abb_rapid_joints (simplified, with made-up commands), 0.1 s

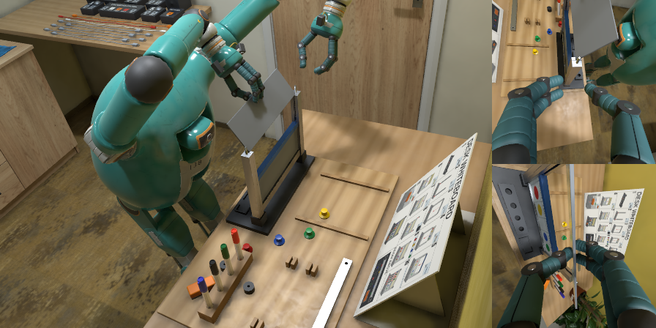R joints 151 42 -72 120 100 -99 111, 354 20 339, 64 -5 -77, 77 2 64, 0, tips 0 -8 145, 12 7 146, -12 7 146. L joints 135 90 -96 94 -28 91 -149, 422 229 322, -20 -60 -77, -98 12 16, 32, tips 0 25 145, 12 -24 146, -12 -24 146. Torso joints 431. Base. Camera 901 -824 980, -45 61 -65, 86 48 -14
T_ROB_R: MoveAbsJ [151.4,41.8,-72.4,120.1,99.6,-99.0,110.5], v10, fine, tool0;
T_ROB_R: g_MoveTo 0.0;
T_ROB_R: Set_thumb [0.0,-8.2,144.6];
T_ROB_R: Set_index [11.5,6.8,146.5];
T_ROB_R: Set_middle [-11.5,6.6,145.7];
T_ROB_L: MoveAbsJ [135.0,90.4,-95.9,93.5,-28.3,90.6,-149.2], v10, fine, tool0;
T_ROB_L: g_MoveTo 31.7;
T_ROB_L: Set_thumb [0.0,24.8,145.2];
T_ROB_L: Set_index [11.5,-24.0,146.5];
T_ROB_L: Set_middle [-11.5,-23.9,146.1];
Set_torso [431.1];
Set_base [0.0,0.0,0.0];

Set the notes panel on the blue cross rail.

T_ROB_R: MoveAbsJ [149.8,42.5,-71.7,116.8,101.6,-98.9,106.8], v150, fine, tool0;
T_ROB_R: g_MoveTo 0.2;
T_ROB_R: Set_thumb [0.0,14.2,132.3];
T_ROB_R: Set_index [11.5,-14.0,135.4];
T_ROB_R: Set_middle [-11.5,-12.9,135.2];
T_ROB_L: MoveAbsJ [135.0,90.3,-95.9,93.4,-28.3,90.6,-149.2], v10, fine, tool0;
T_ROB_L: g_MoveTo 31.8;
T_ROB_L: Set_thumb [0.0,24.9,145.2];
T_ROB_L: Set_index [11.5,-24.3,146.4];
T_ROB_L: Set_middle [-11.5,-23.4,146.1];
Set_base [-0.1,-0.2,0.0];
